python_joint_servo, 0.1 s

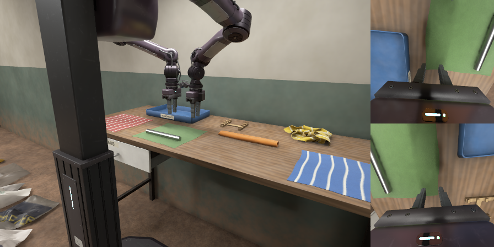R joints 64 21 -97 77 -69 -20 54, 455 -74 934, -1 0 -100, 100 0 -1, 32. L joints 66 21 -99 78 -67 -19 55, 456 74 935, 1 0 -100, -100 0 -1, 32. Torso joints 945. Base. Camera -459 -627 1202, 80 54 -28, 56 -83 0
right.servo_j([1.122, 0.362, -1.685, 1.346, -1.206, -0.348, 0.945])
right.gripper.move(0.032)
left.servo_j([1.152, 0.364, -1.731, 1.364, -1.173, -0.325, 0.966])
left.gripper.move(0.032)
torso.move(0.945)
base.move(0.000, 0.000, 0.000)

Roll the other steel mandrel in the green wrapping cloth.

right.servo_j([1.109, 0.384, -1.686, 1.402, -1.208, -0.373, 0.976])
left.servo_j([1.140, 0.386, -1.732, 1.419, -1.175, -0.351, 0.994])
